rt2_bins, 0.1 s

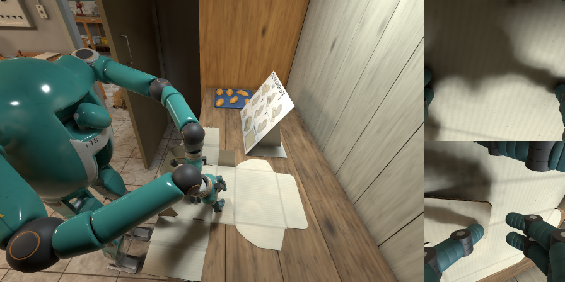R 613 -119 54, 36 44 -82, -17 90 41, 23, tips 0 -20 145, 12 20 147, -12 20 146. L 509 -49 16, 0 0 -100, -20 98 0, 126, tips 0 75 145, 12 -74 146, -12 -74 146. Base. Camera 614 -509 599, -8 78 -62, 99 11 2

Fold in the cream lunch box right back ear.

0 128 129 126 127 128 128 209 128 128 128 128 128 128 128 128 128 128 128 128 128 128 128 18 128 128 128 128 128 128 128 128 128 128 128 128
